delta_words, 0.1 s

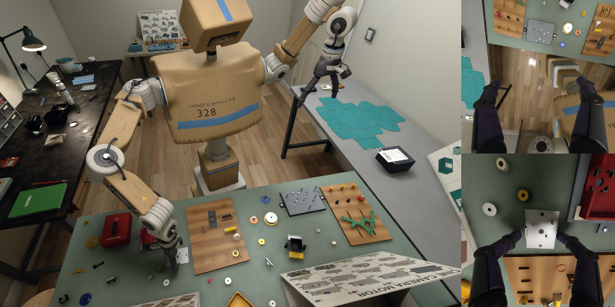R -212 861 306, 0 100 0, -19 0 98, 60, tips 0 -37 146, 0 40 147. L 298 410 666, 0 100 0, -92 0 -40, 126, tips 0 75 146, 0 -74 147. Base. Camera 888, -1 71 70, 100 1 0

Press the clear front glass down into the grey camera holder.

R left 1 up 17 away 1 tipaway 0 close 1t500500500i500499500 L tipaway 0 B500500500
